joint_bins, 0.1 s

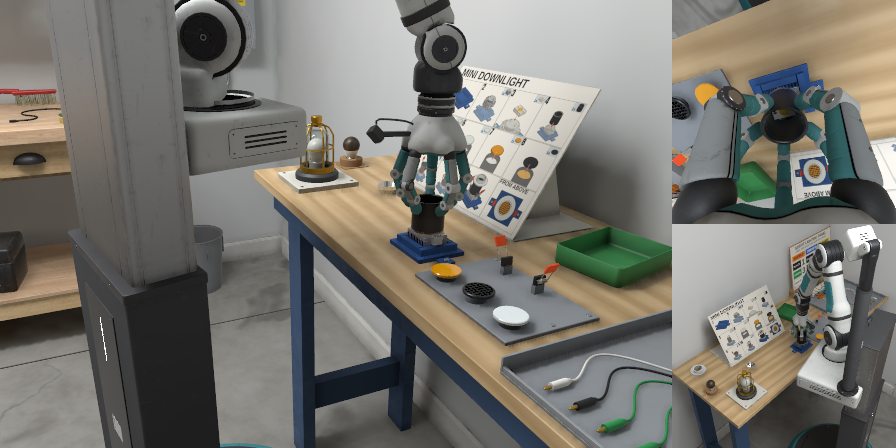R joints 36 16 137 -1 27 -42, 343 -208 88, -1 0 -100, 99 12 -1, 50, tips 0 -34 146, 32 -11 146, 20 27 146, -19 26 146, -31 -10 147. Torso joints 769. Base. Camera -349 -864 405, 56 75 -36, 80 -60 0

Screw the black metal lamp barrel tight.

129 129 127 130 130 164 58 128 128 128 128 128 128 128 128 128 128 128 128 128 128 128 128 128 128 128
